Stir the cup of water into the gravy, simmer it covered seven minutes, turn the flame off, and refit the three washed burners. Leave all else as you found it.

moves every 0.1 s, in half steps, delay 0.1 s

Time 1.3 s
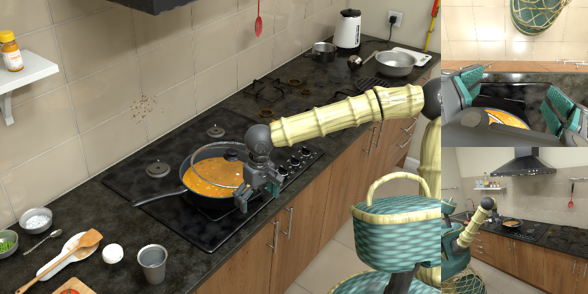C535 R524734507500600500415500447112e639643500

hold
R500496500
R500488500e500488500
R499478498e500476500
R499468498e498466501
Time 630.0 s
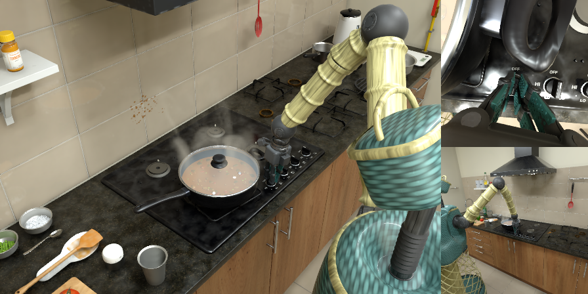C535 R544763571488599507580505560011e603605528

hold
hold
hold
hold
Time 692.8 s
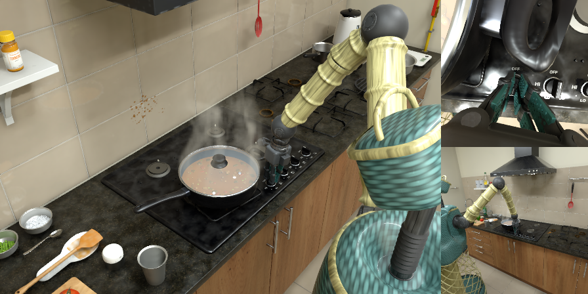C535 R544763571488599507580505560011e603605528

hold
hold
hold
hold
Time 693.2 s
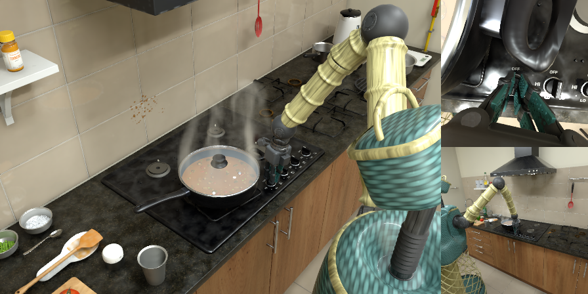C535 R544763571488599507580505560011e603605528

hold
hold
hold
hold
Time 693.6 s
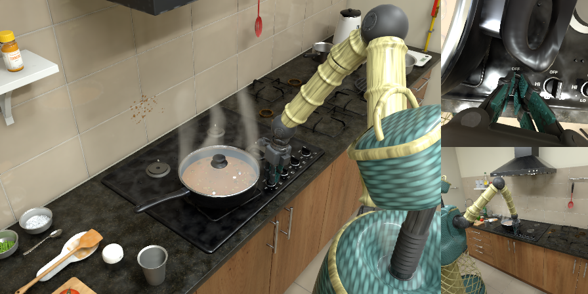C535 R544763571488599507580505560011e603605528

hold
hold
hold
hold
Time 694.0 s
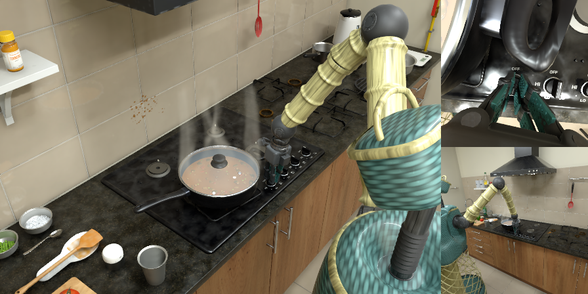C535 R544763571488599507580505560011e603605528

hold
hold
hold
hold
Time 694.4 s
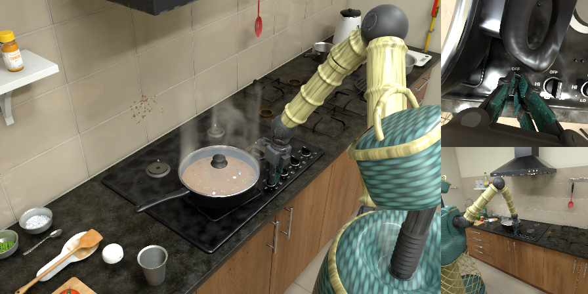C535 R544763571488599507580505560011e603605528

hold
hold
hold
hold
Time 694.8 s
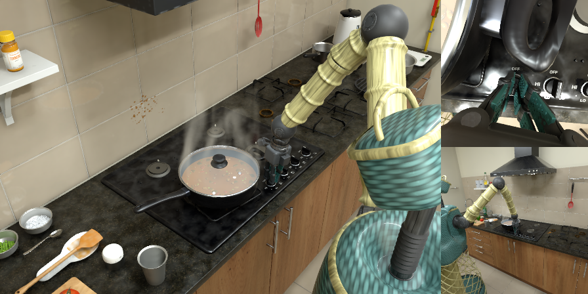C535 R544763571488599507580505560011e603605528

hold
hold
hold
hold
